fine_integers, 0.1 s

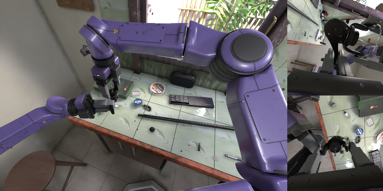R 488 62 286, 1 2 -100, 87 -50 0, 71. L 437 71 239, -9 -100 -1, 13 -2 99, 14. Base. Head -9 50. Camera 126 -11 658, 63 -10 -77, -15 -99 0
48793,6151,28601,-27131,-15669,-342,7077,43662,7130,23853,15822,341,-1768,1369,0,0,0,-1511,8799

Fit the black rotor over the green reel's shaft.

48799,6159,28612,-27201,-15552,-344,8777,43625,7084,23888,15817,295,-1752,0,-1,1,1,-1509,8798
